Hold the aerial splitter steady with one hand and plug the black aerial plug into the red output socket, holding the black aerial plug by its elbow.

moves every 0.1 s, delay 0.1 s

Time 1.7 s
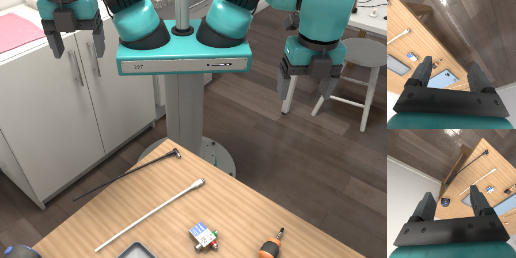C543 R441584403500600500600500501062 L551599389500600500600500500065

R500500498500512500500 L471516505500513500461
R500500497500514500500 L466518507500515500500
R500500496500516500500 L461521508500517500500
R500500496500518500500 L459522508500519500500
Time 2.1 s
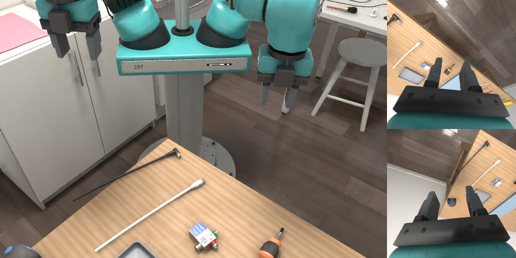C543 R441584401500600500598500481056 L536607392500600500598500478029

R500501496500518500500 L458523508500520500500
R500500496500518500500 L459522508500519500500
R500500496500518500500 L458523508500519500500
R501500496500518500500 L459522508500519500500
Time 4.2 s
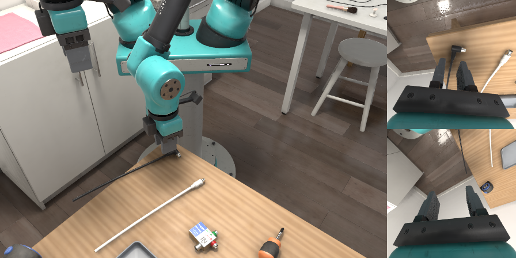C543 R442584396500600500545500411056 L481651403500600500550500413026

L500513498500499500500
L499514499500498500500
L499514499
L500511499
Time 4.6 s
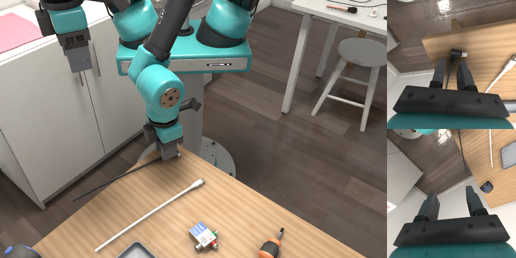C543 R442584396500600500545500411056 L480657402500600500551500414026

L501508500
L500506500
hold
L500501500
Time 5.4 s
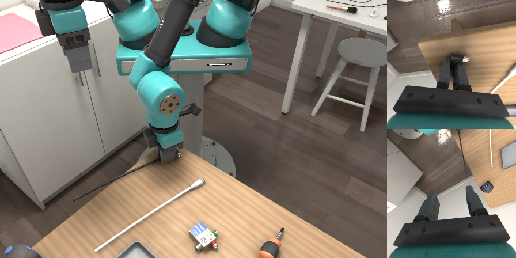C543 R442584396500600500545500411056 L481659402500600500551500414009

L500499500
L500495500
L500489500
L500481500
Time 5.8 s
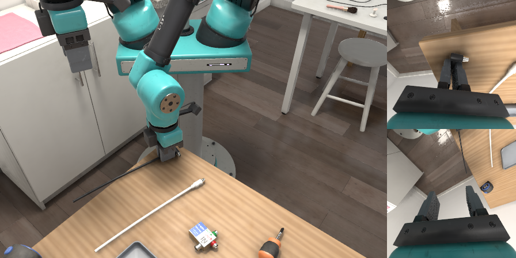C543 R442584396500600500545500411056 L481657402500600500551500414008

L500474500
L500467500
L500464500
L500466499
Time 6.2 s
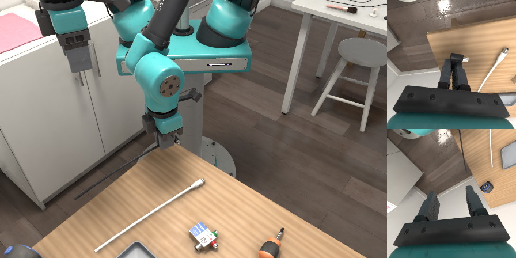C543 R442584396500600500545500411056 L481644402500600500551500414008

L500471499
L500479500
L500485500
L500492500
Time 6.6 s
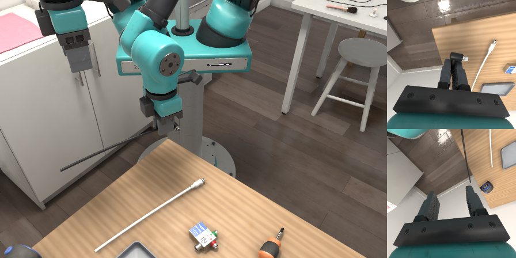C543 R442584396500600500545500411056 L481634402500600500551500414008

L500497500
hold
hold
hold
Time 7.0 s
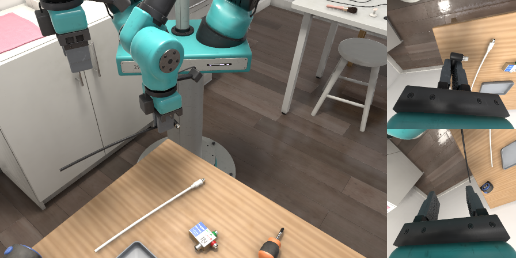C543 R442584396500600500545500411056 L481633402500600500551500414008

L501499498500498500500
L503497496500495500500
L505495493500492500500
L506493490500489500500
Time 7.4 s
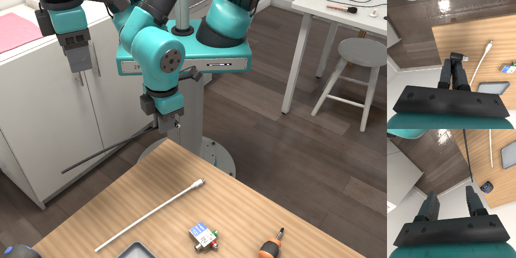C543 R442584396500600500545500411056 L482632400500600500557500418008

L508493487500486500500
L509494485500484500500
L511495483500482500500
L511496483500481500500
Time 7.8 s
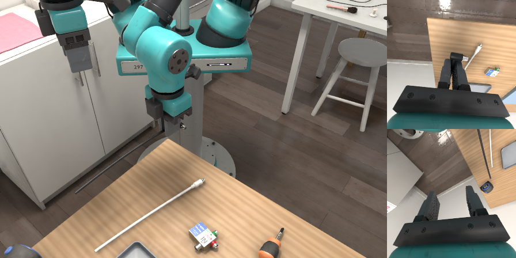C543 R442584396500600500545500411056 L486629394500600500575500434008

L511497483500481500500
L511498483500481499500
L512499482499481499500
L511500483499481500500
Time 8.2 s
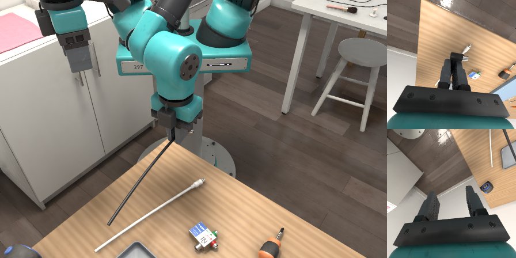C543 R442584396500600500545500411056 L491628386500600500591500458008

L510500484500481500500
L510500484500481500500
L510500485500481500500
L510500485499481500500
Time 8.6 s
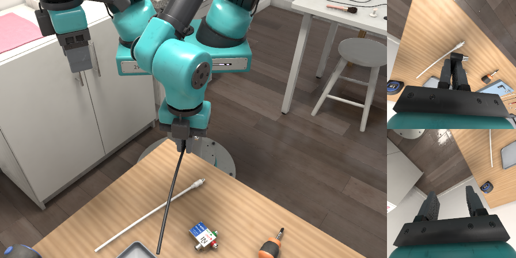C543 R442584396500600500545500411056 L495628379500600500599500486008

L510501485499481500500
L510500486500481500500
L509501486500481500500
R500500499 L508501486500481500500
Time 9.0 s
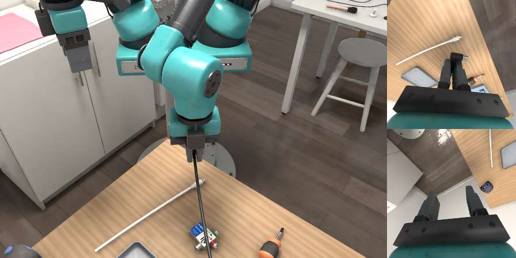C543 R442584396500600500545500411056 L499628373500600500599500515008

R502501498500501498500 L509501486500481500500
R504503498499501495500 L509500487499481500500
R506505496498501492500 L508501487500481500500
R508507495498502490500 L508501488500481500500
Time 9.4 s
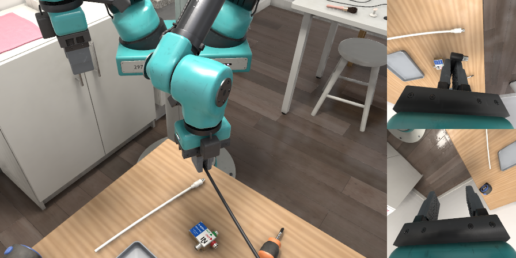C543 R443585395507600499544496410056 L503629367500600500590500543008

R511509493498503487500 L508501488500481500500
R514511492497503484500 L508500488500481500500
R515513490496504483500 L507502488500482499500
R516513489495506482500 L507501489499481499500
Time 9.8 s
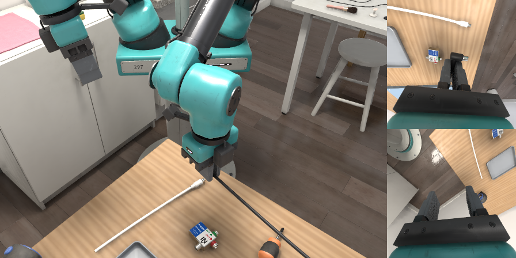C543 R449590391528596493537483409056 L506629362500600500574500567008

R516513488496507482500 L507501489499481500500
R517513488496507483500 L508501489500481500500
R518515487495508484500 L507503490500481500500
R518515487496509484500 L506503491500481500500
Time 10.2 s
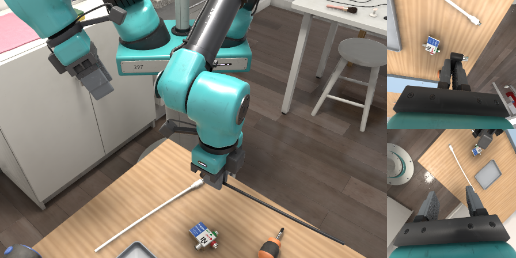C543 R457596386550585483521469407056 L509630357500600500552500585008

R519516486496510484500 L506502491500481500500
R519517485497512485500 L505503491500481500500
R519518485498512486500 L505503491500481500500
R520519484498512486500 L506504492500481500500
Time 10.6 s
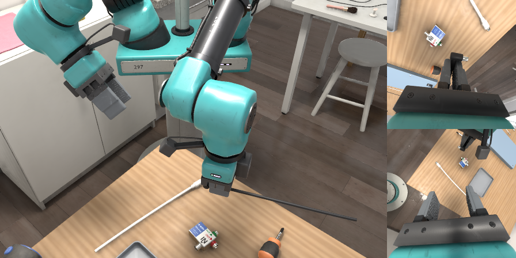C543 R465603379563571470497463407056 L512631353500600500525500597008

R521520484500513486500 L506503493499481500500
R522521484501514486500 L505504493499481500500
R522521483502514487500 L504503493500481500500
R522522483502513487500 L503504493500481500500
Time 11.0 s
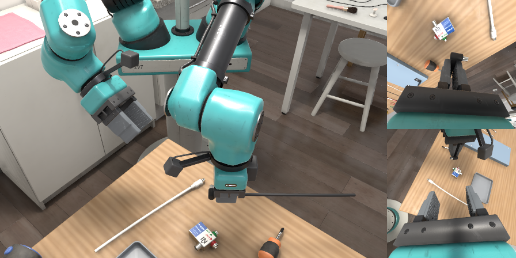C543 R474612372569558457471467410056 L514632350500600500496500600008

R522523482503514487500 L504504494500481500500
R522523482504514488500 L504504495500481500500
R523524482504515489500 L504504495500481500500
R523525481505515490500 L503503495500481500500
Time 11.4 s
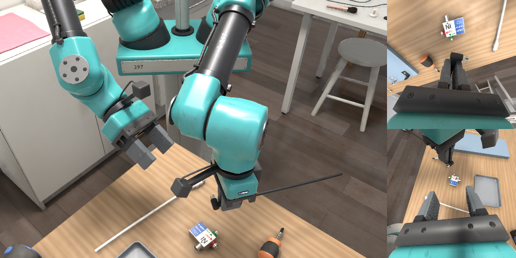C543 R484622364568549445448478417056 L516634348500600500468500595008

R522527481506515490500 L503504495500481499500
R521527482506515490500 L503504495500481499500
R519529482506515492500 L503506495500481500500
R518531483506513493500 L504506495500481500500
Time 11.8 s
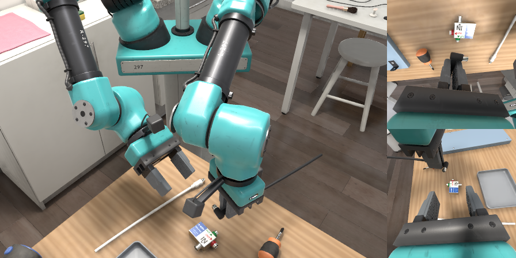C543 R493634356560546435429494430056 L517636346500600500442500581008

R515530484504509495500 L505509493500482500500
R512527486501504497500 L506513491500484500500
R510521490 L507521489500491500500
R506515493 L507527489500497500500
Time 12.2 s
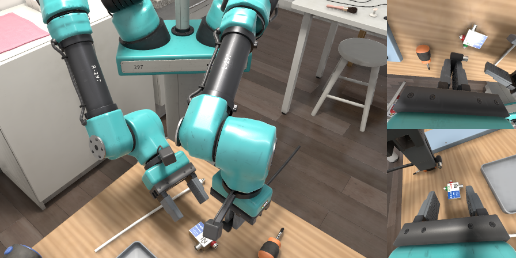C543 R498645350557545431423500436056 L519642342500600500425500567008

R503507496 L506524491
L504517494
L502508497
hold
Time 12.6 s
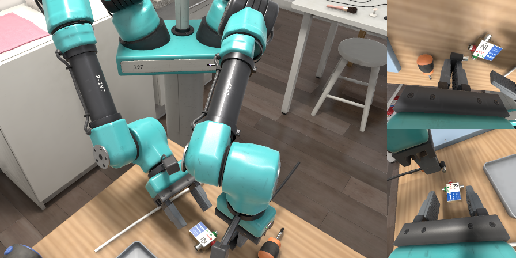C543 R499647349557545431423500436056 L521650339500600500425500566008

hold
hold
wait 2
R501503498501501501496
R503506496503501502500
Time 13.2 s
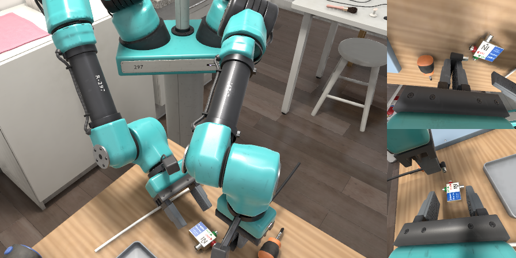C543 R499648348556546431423500437056 L521649339500600500425500566008

R504510494504500503500
R504512494504500503500
R504512495
R504509495501500501500
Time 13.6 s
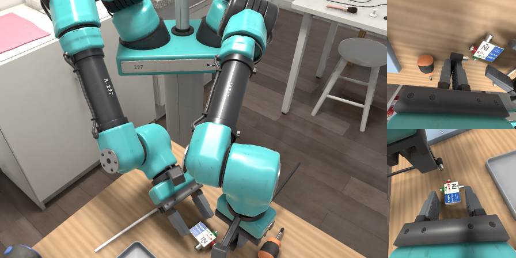C543 R501652346555551434423500437052 L521649339500600500425500566008

R503508497
R502505498500500500460 L500501500
R501502499500500500460 L498503500500501500500
R500501500500500500460 L497505500499503500500
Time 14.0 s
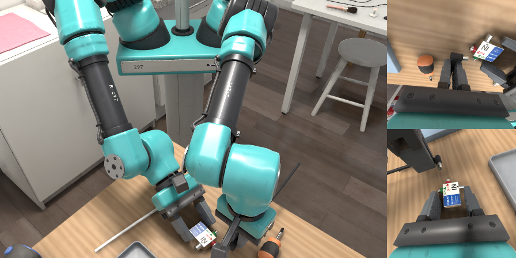C543 R502655345555552434423500436039 L521650339500600500426500567008

R500500501500499500461 L497508500499505499500
R500500501500497500500 L498512500499506499500
R501500501500497500500 L499514500500505499500
R501500502500497500500 L500512500500504500500
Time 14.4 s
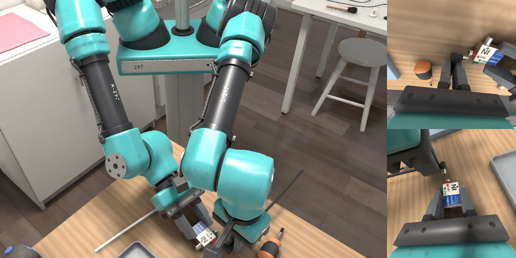C543 R502655345557552436425500434034 L520655339501600499431502572008

L500510500
L500506499
L500504500
hold
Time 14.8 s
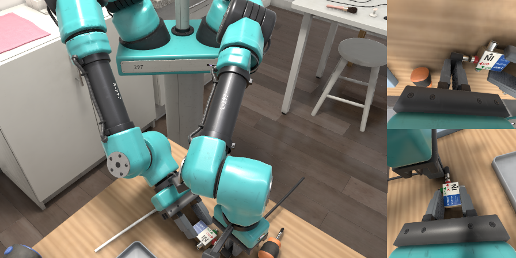C543 R502655346558552437426500433034 L520658339501600499432501574008

L500500500
hold
hold
L499500500499501499500
L498499501498502498500
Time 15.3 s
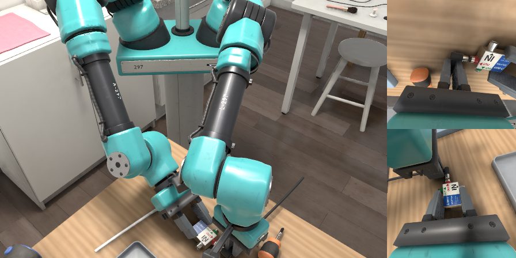C543 R502655346558552437426500433034 L520658339501600498433502574008

hold
L499499501500500500500
L498501502
L497501503
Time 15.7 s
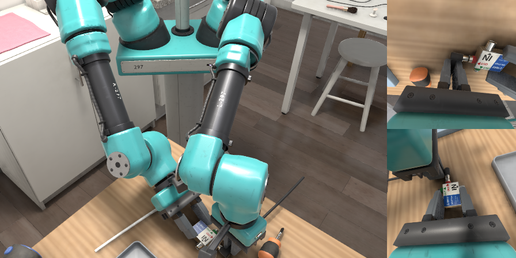C543 R502655346558552437426500433034 L519658339502600497433504575008

R501500499 L497500503501500501500
L497500503501501501500
L496500504501501501500
L495500504
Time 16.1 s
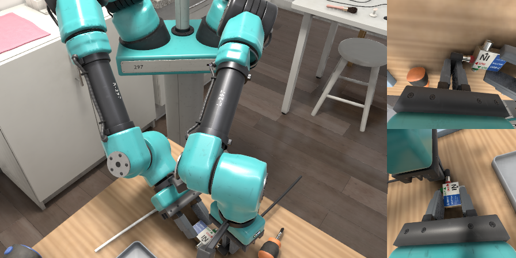C543 R502655346558552437426500433034 L519658340502600498433503574008

R502500497 L495501505502502501500
R503500497 L495501505
R504500496499500500500 L495501505502502502500
R505500495 L494501504
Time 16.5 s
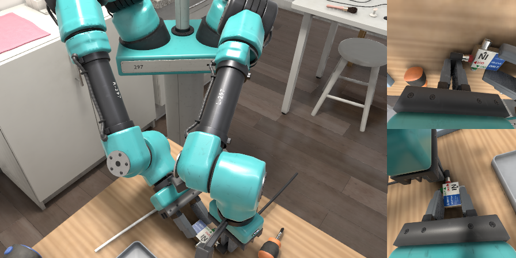C543 R502655346557552437426500433034 L518658341501600499434501575008

L495500504501502500500
L496500503500501499500
R503500497 L497500502
R502500498 L499500500500501500500
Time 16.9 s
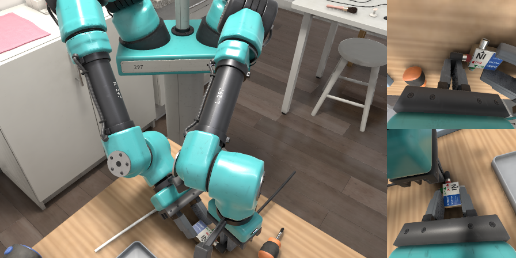C543 R502655346558552437426500433034 L518658341502600498434502575008

R501500499 L500500498
L501500497499500500500
L502500498
R500500501 L502500498499499499500
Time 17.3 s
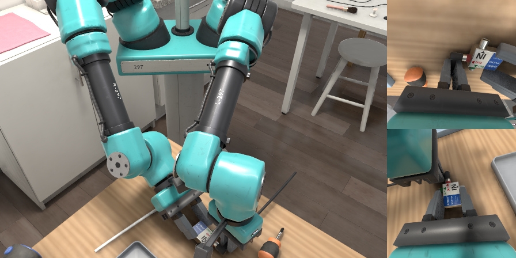C543 R502655345557551436426500433034 L518658341502600498434503575008

L500500500
L499500501
L499500501500500500500
hold
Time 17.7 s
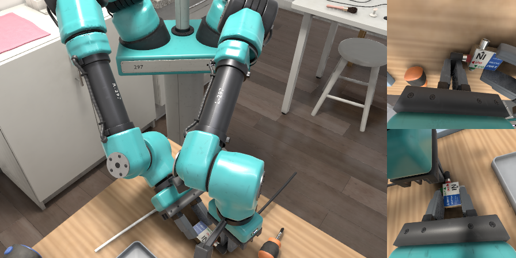C543 R502655346558551436426500433034 L518658341502600498434503575008

hold
hold
R500500500500500500514 L500500500500500500511
hold
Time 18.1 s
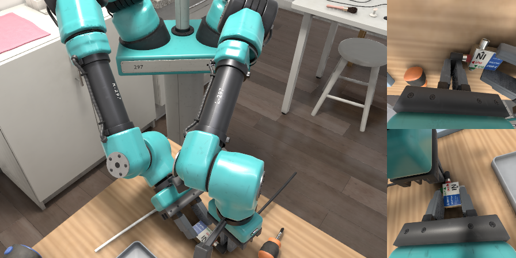C543 R502655346557552436426500433036 L518658341502600498434503575015

hold
hold
R500499501
R499495502 L500495500
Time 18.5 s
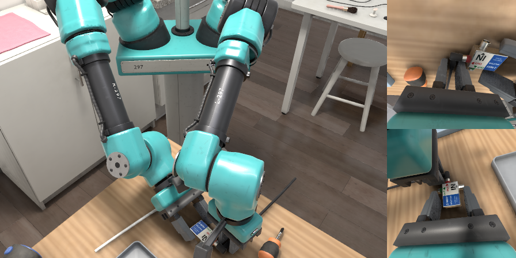C543 R502655346558552436426500433048 L518658341502600498434503575019

R497490504 L500488500
R494483506 L500479499
R492478508 L500473499
R490471510 L502465498
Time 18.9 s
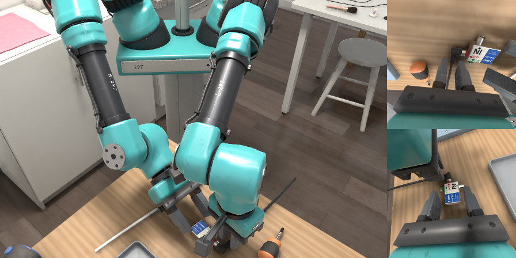C543 R500648348557551436426500433048 L518649341502600498434503575019

R489469512500500500530 L504462496500500500531
R490470512 L504465495
R492474510 L504470495
R494481507 L504478496
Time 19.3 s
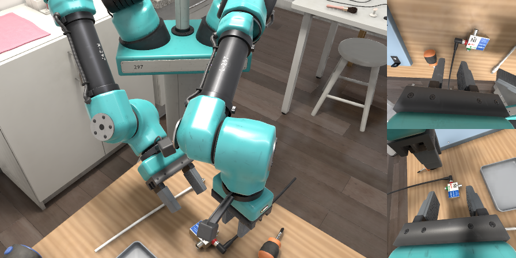C543 R496636353557551436426500433061 L519636339502600497434503575033

R496487505 L503485497
R498493502 L501493498
hold
hold
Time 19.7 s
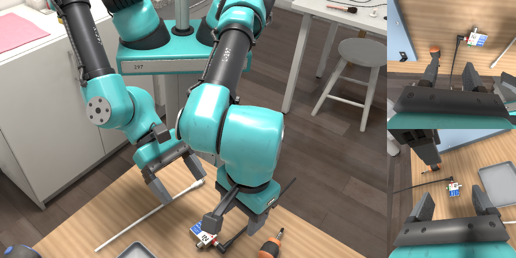C543 R494631354557551436426500433078 L520630338502600498434503575050

hold
hold
hold
hold
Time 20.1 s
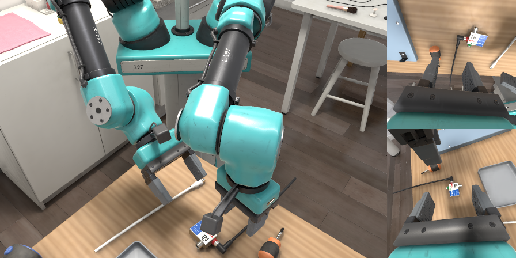C543 R494631354557551436426500433078 L520630338502600498434503575050

hold
hold
hold
hold
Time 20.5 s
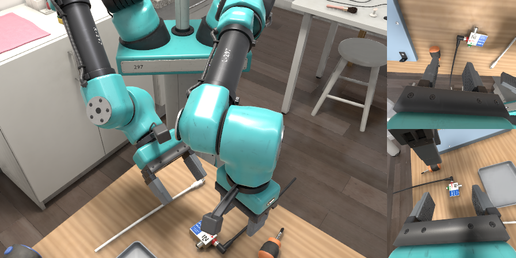C543 R494631354557551436426500433078 L520630338502600498434503575050

done
